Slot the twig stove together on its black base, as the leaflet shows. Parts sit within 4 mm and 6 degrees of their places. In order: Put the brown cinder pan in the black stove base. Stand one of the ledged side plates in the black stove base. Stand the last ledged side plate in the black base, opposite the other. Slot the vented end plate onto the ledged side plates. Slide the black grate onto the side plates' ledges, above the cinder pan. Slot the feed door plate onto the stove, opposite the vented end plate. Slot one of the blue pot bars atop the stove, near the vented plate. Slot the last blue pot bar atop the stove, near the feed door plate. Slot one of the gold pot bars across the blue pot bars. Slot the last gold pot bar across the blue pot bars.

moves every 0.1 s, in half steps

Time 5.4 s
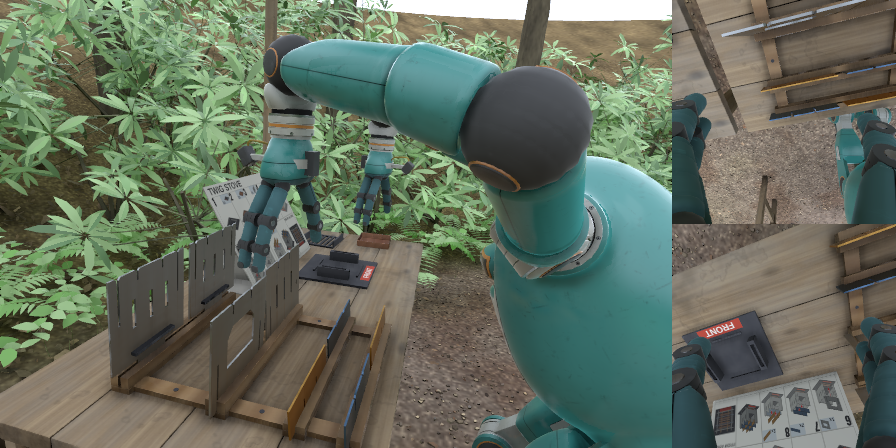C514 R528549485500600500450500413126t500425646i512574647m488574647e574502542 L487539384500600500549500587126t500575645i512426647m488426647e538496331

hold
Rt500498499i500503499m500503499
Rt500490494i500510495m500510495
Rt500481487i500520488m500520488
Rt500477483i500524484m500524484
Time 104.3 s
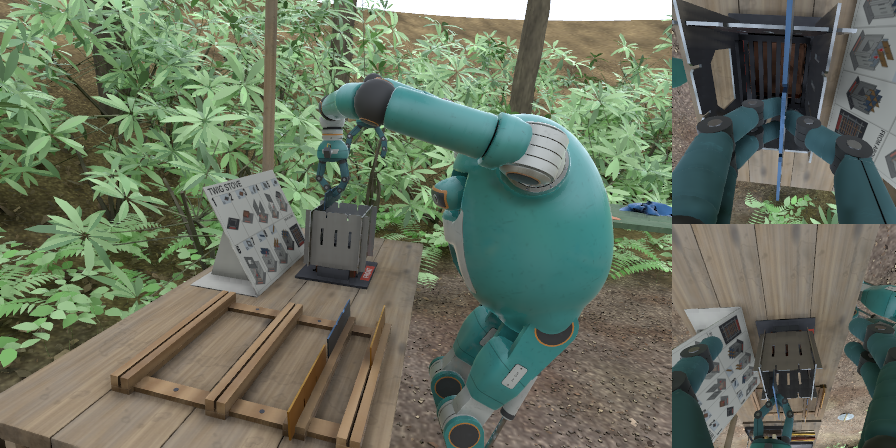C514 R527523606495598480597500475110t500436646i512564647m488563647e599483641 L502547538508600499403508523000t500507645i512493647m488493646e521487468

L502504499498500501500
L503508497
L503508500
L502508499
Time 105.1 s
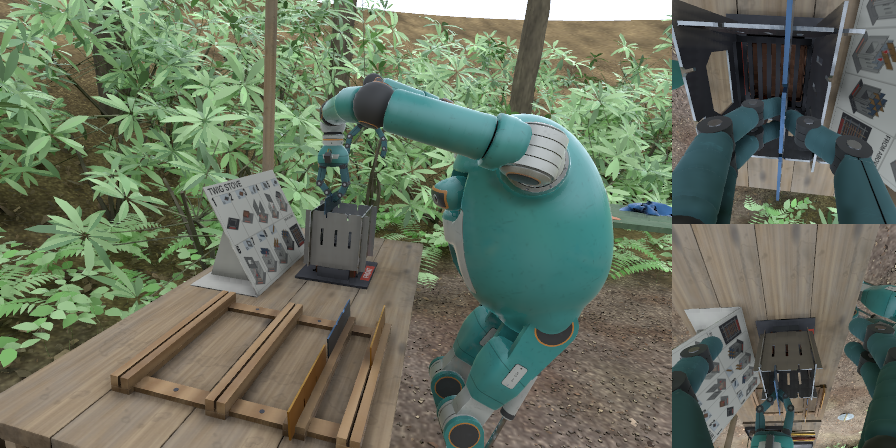C514 R527523606495598480597500475110t500436646i512564647m488563647e599484641 L502551538507600498403507523000t500507645i512493647m488493646e521489468

L500508500t500477487i500521489
L500510500
L500508500
L500508500
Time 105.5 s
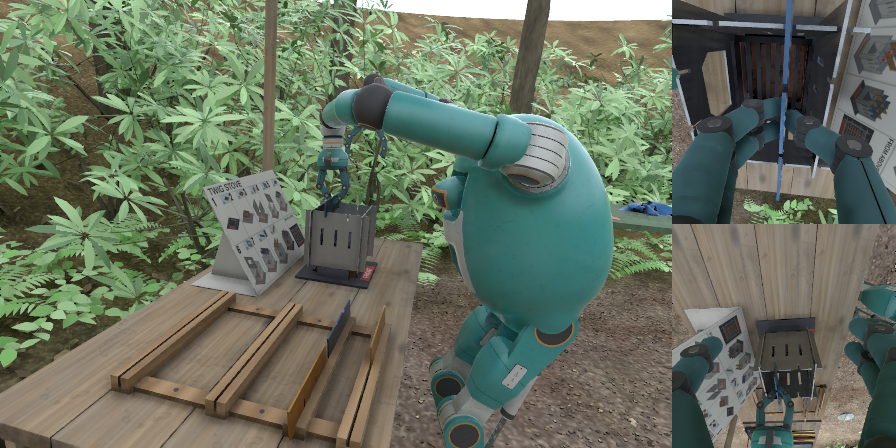C514 R527523606495598480597500475110t500436646i512564647m488563647e599484641 L502553538507600498403507523000t500507645i512493647m488493646e520490468

L500508500
L500510500
L500508500
L500506500
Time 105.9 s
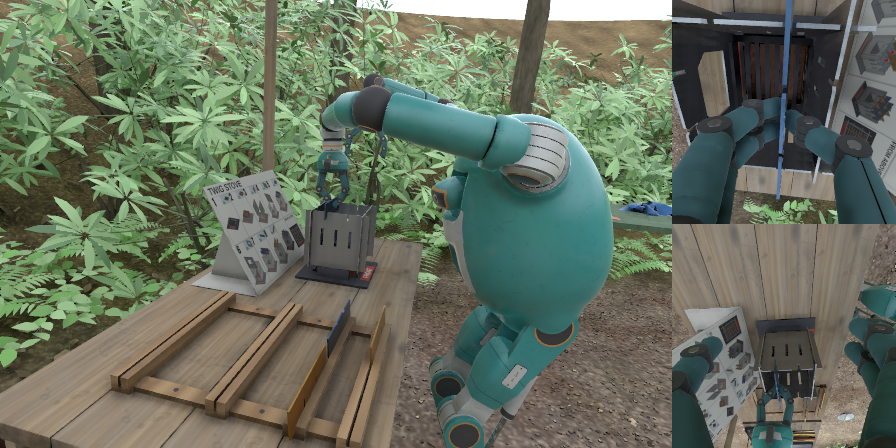C514 R527523606495598480597500475110t500436646i512564647m488563647e599483641 L502555538507600498403507523000t500507645i512493647m488493646e520491468

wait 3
L500502500t500488494i500511495m500509496
Lt500499500i500501500m500501500
Lt500502500i500499500m500499500
L500496500499500498500t500503500i500497500m500497500
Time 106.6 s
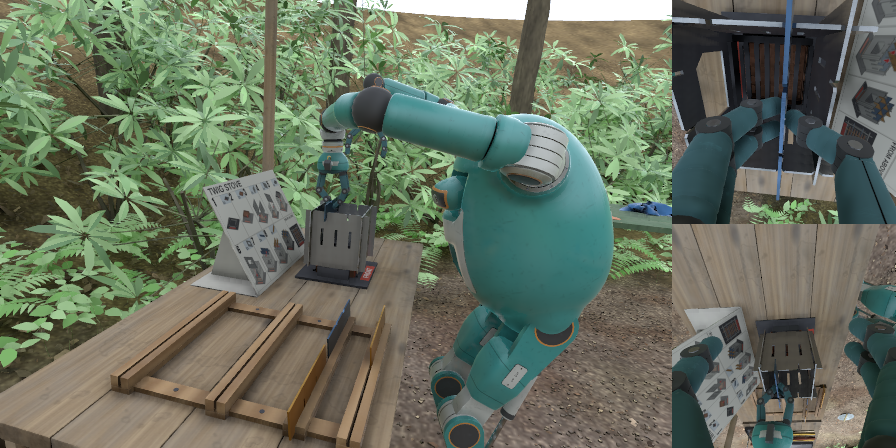C514 R527523606495598480597500475110t500436646i512564647m488563647e599483641 L502555538507600498403507523001t500509645i512491647m488491647e520491468

L500470497t500503499i500497499m500497499
L501440489t500508500i500492500m500492500
L503434462t500512500i500489500m500489500
L504448432
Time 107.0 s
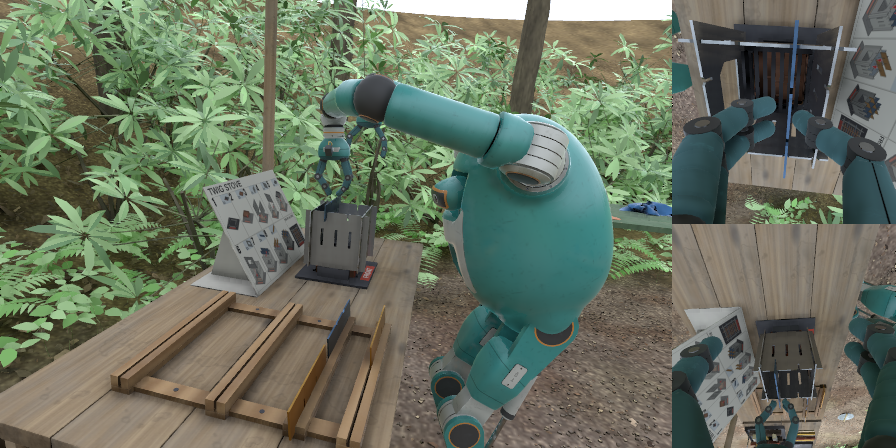C514 R527523606495598480597500475110t500436646i512564647m488563647e599483641 L503544532507600498403508523019t500518645i512483647m488483646e521486464

L507470413
L506490403
L508508398
L508518398
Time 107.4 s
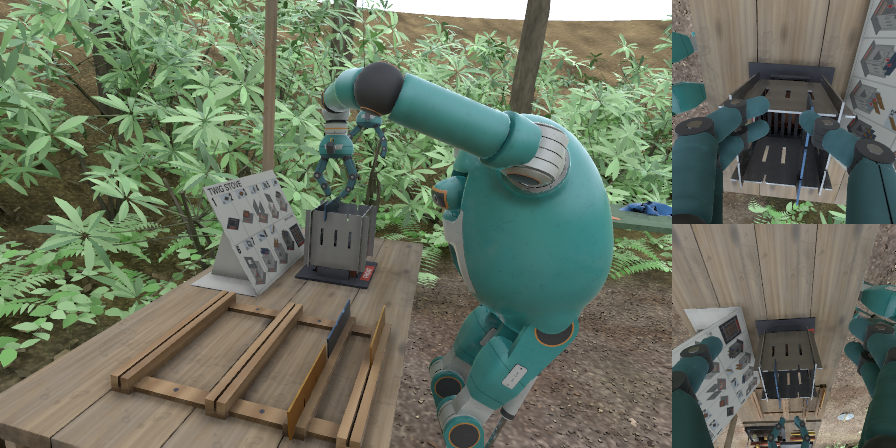C514 R527523606495598480597500475110t500436646i512564647m488563647e599484641 L504543511507600498403507523026t500522645i512479647m488479646e520482443

L508530401e512506406
L507538404e517508412
L507546410
L507552413
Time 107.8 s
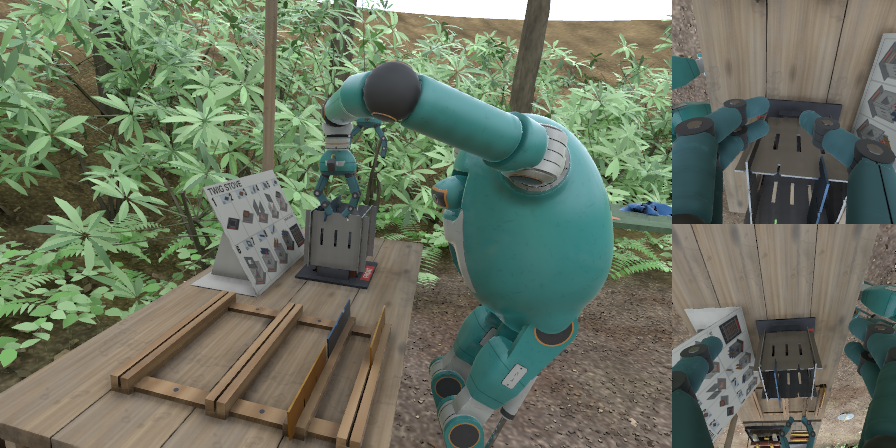C514 R527523606495598480597500475110t500436646i512564647m488563647e599483641 L505552490507600498403507523026t500522645i512479647m488479646e523485423

L508558414
L506556415500502500500
L507554413
L508552411
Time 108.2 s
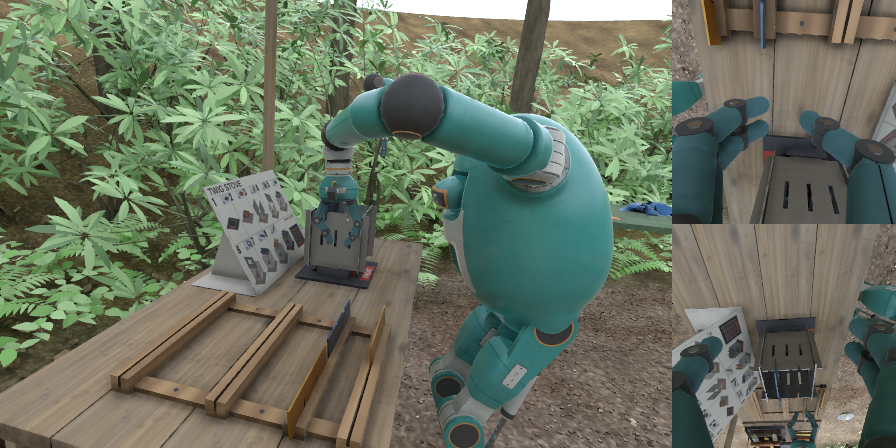C514 R527523606495598480597500475110t500436646i512564647m488563647e599483641 L507564471507600498403507524026t500522645i512479647m488479646e529490406

L508548408
L506544408e547510437
L507542407e549506443
L507538410e550506447
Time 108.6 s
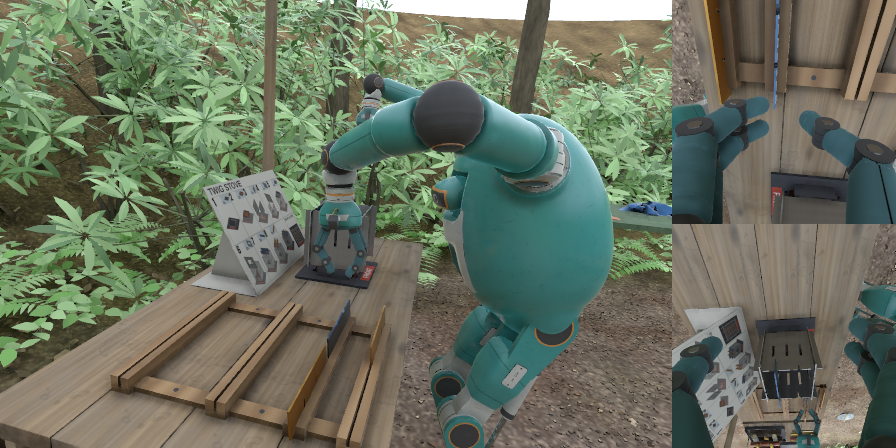C514 R527523606495598480597500475110t500436646i512564647m488563647e599483641 L508574451507600498403507524026t500522645i512479647m488479646e539493392

L506540418
L506542431
L505546452500502500500
L503546475
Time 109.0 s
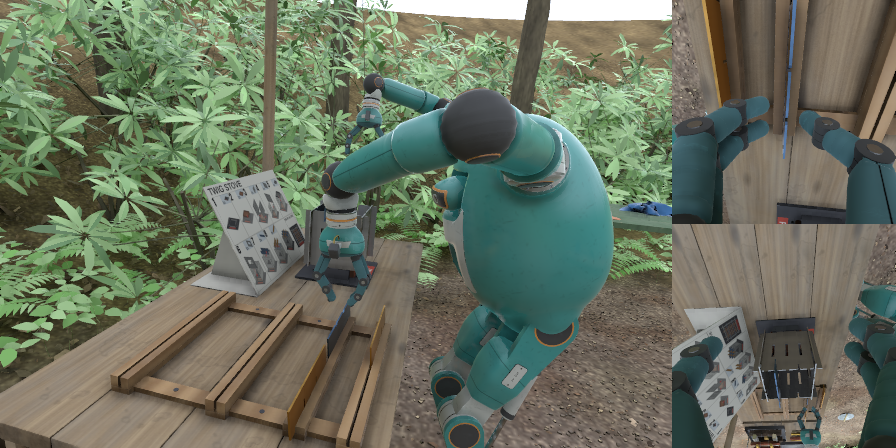C514 R527523606495598480597500475110t500436646i512564647m488563647e599483641 L509583438507600498403507525026t500522645i512479647m488479646e547496384

L501530492
hold
hold
L500498500
L500502500t500497500i500505500m500504500
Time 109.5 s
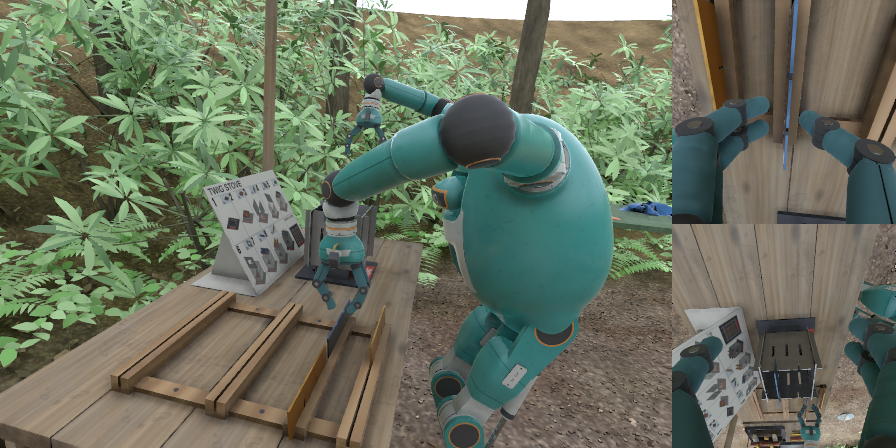C514 R527523606495598480597500475110t500436646i512564647m488563647e599483641 L509586437507600498403507525026t500522645i512479647m488479646e547498384

L498518501t500496500m500505500
L497538503t500496500i500505500
L498544501t500496500i500506500m500505500
L500540500t500496500i500506500m500505500
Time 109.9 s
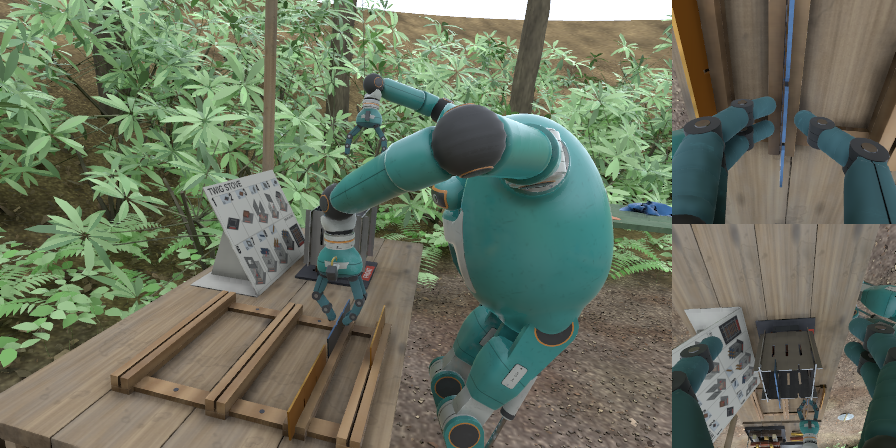C514 R527523606495598480597500475110t500436646i512564647m488563647e599483641 L509592437507600498403507525016t500518645i512485647m488484646e545501385

L502524499t500496500i500506500m500505500
L499508498t500496500i500506499m500505500
Lt500496500i500506500m500505500
Lt500496500i500505500m500505500
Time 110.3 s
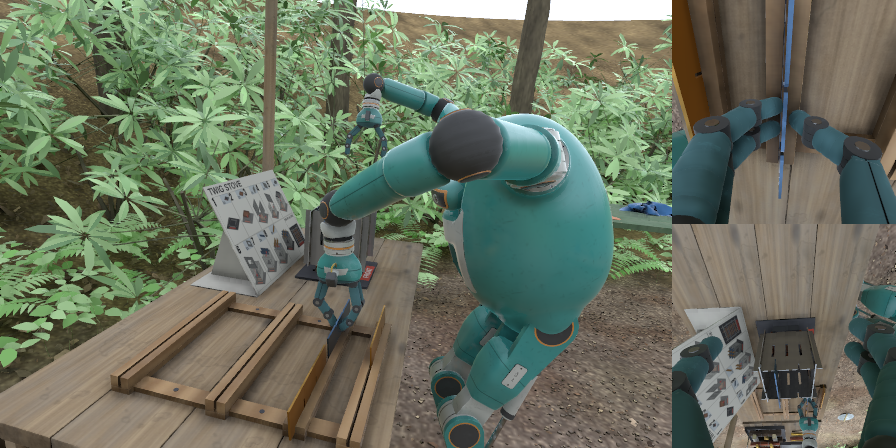C514 R527523606495598480597500475110t500436646i512564647m488563647e599483641 L509595437507600498403507524004t500512645i512491647m488490647e544502386

Lt500496500i500500499m500505500
L500500500t500496500i500499499m500505500
Lt500496500m500500499
Lt500496499i500505499m500505498
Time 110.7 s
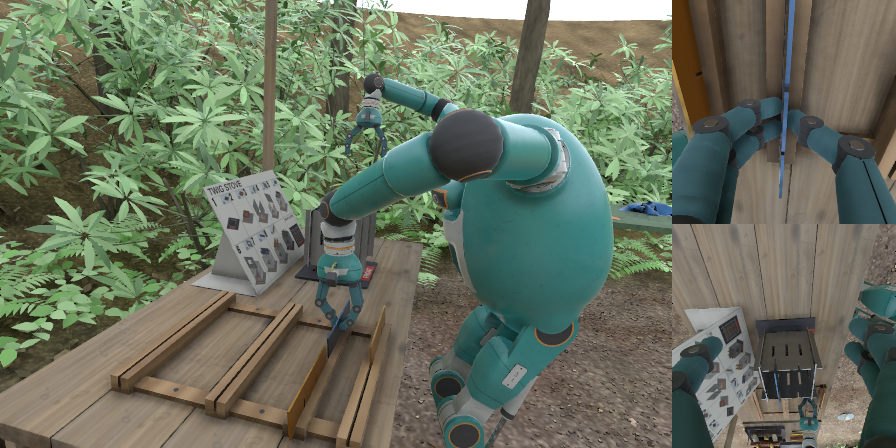C514 R527523606495598480597500475110t500436646i512564647m488563647e599483641 L509595437507600498403507525001t500509646i512491646m488492647e545502386

Lt500488493i500513495m500512494
Lt500480488i500519491m500520490
Lt500478486i500519490m500521489
Lt500478487m500520490
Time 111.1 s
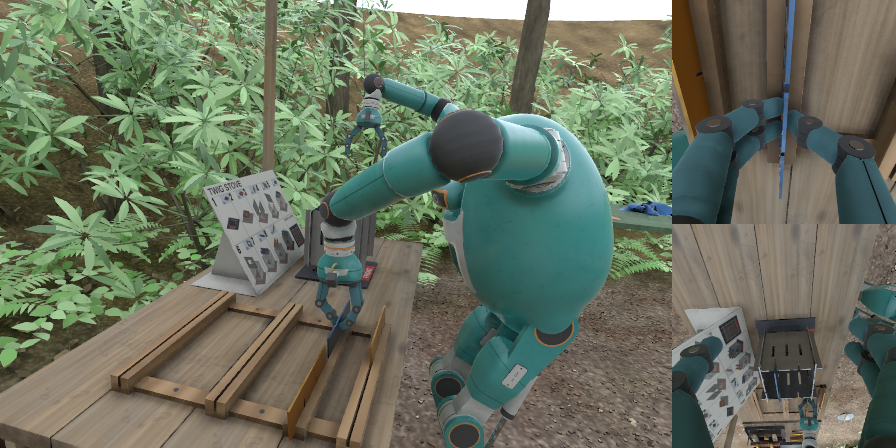C514 R527523606495598480597500475110t500436646i512564647m488563647e599483641 L509596437507600498403507524000t500508644i512494646m488494646e544503386

L498496501
L498482501
L498464501e507476497
L498440504
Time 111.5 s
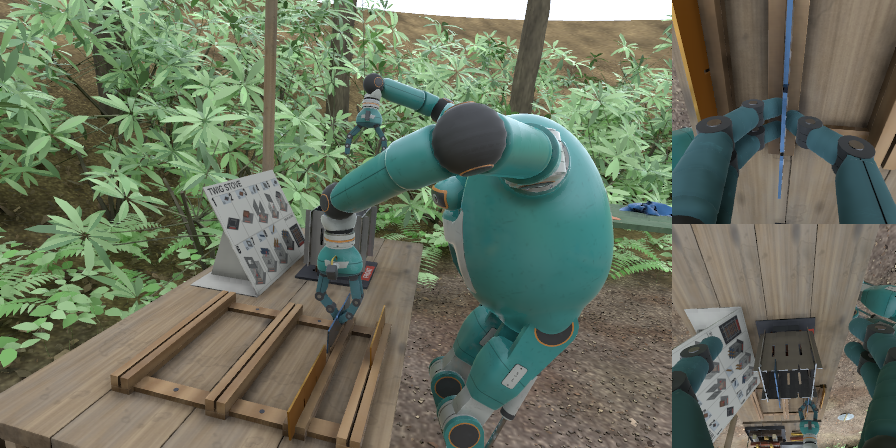C514 R527523606495598480597500475110t500436646i512564647m488563647e599483641 L509590437507600498403507525000t500508644i512494646m488494646e545500385

L501420507502498499500
L500412513
L499412521500500500500
L499414534
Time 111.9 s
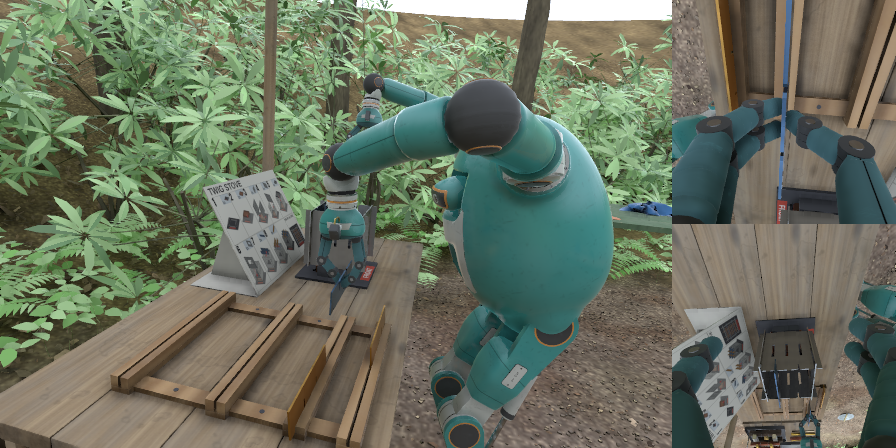C514 R527523606495598480597500475110t500436646i512564647m488563647e599483641 L509571441507600499403507524000t500508644i512494646m488494646e548493384

L500416544
L500420557e477468529
L500428570e466470540
L500436580e458476550
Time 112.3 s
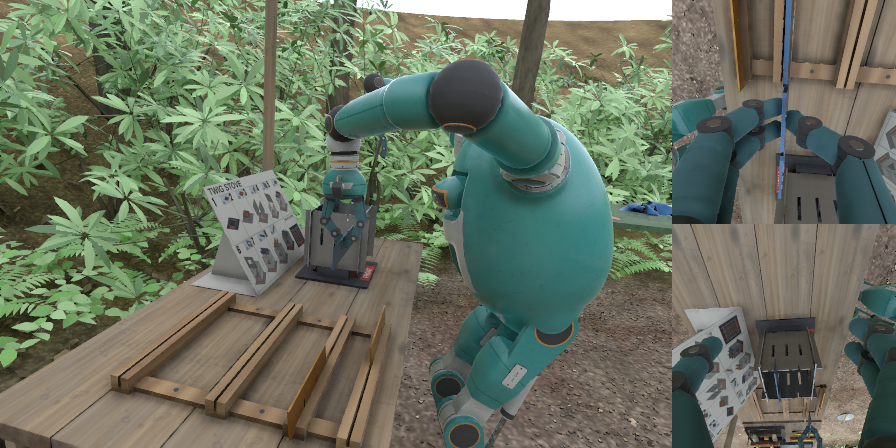C514 R527523606495598480597500475110t500436646i512564647m488563647e599483641 L509555454507600498403507524000t500508644i512494646m488494646e543487390

L501444587e454478558
L504452594e453478563
L507460597500498500500e454478570
L509470601e455482578
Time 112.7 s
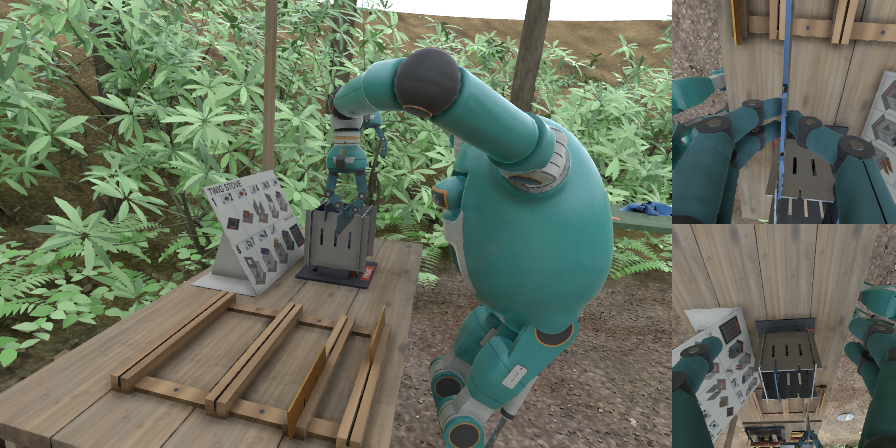C514 R527523606495598480597500475110t500436646i512564647m488563647e599484641 L510545475507600498403507524000t500508644i512494646m488494646e533482404

L510476602e458484582
L512482604e462486587
L512488604e466492589
L512490604e472494592
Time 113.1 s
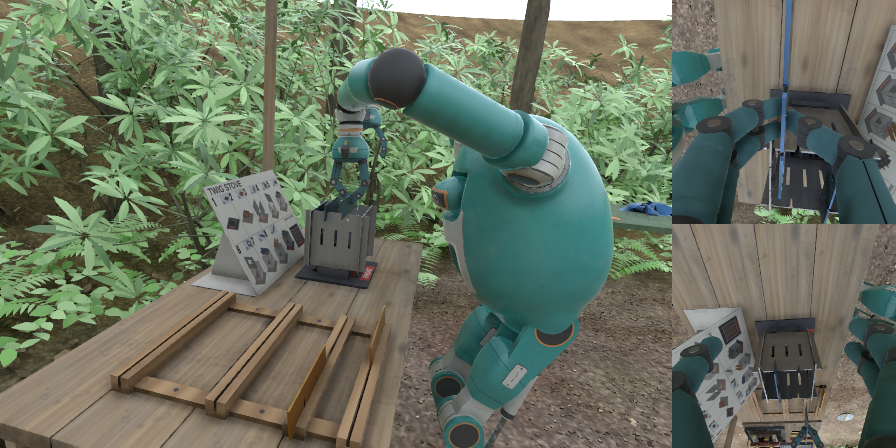C514 R527523606495598480597500475110t500436646i512564647m488563647e598484641 L513541498507600498403508523000t500508644i512494646m488494646e525479424

L510488605e480490596
L510492602
L509492601
L508496596
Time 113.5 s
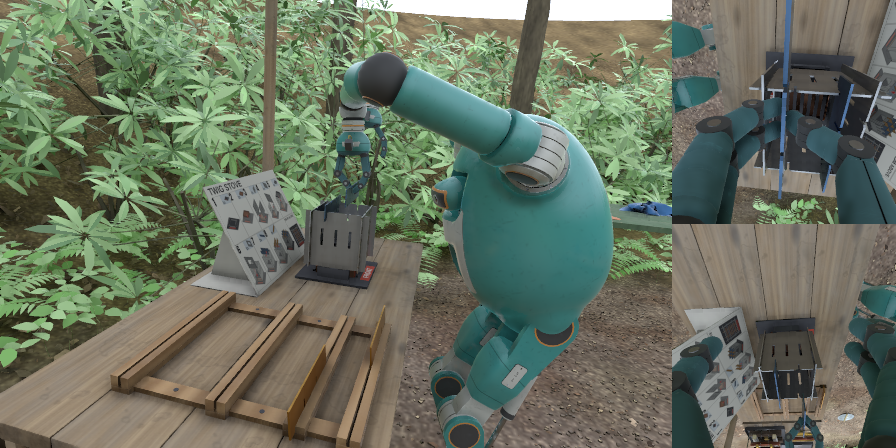C514 R527523606495598480597500475110t500436646i512564647m488563647e599484641 L515540520508600498403508524000t500508644i512494646m488494646e521478445

L506504587
L504516569
L504524546
L502526524
